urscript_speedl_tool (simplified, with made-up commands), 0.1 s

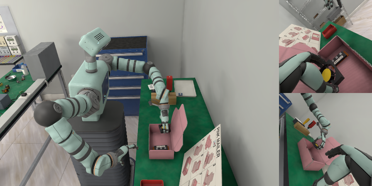R -96 775 634, 37 87 34, 64 -50 58, 81, tips 13 -11 103, 18 88 105, 3 90 106. L 98 821 865, 0 100 0, -12 0 99, 54, tips 12 -6 104, 17 -73 105, 3 -73 105. Base. Camera 1745, -3 55 84, 100 6 0

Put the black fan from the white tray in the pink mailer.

right: speedl(in_tool([0.000, 0.000, 0.000, 0.00, 0.00, 0.00]), a=5)
right: rq_move(0)
right: set_thumb([0.000, 0.000, 0.000])
right: set_index([0.000, 0.000, 0.000])
right: set_middle([0.000, 0.000, 0.000])
left: speedl(in_tool([0.001, -0.008, 0.167, 0.00, 0.00, 0.00]), a=5)
left: rq_move(129)
left: set_thumb([0.000, 0.000, 0.000])
left: set_index([0.000, 0.000, 0.000])
left: set_middle([0.000, 0.000, 0.000])
set_base([0.000, 0.000, 0.00])
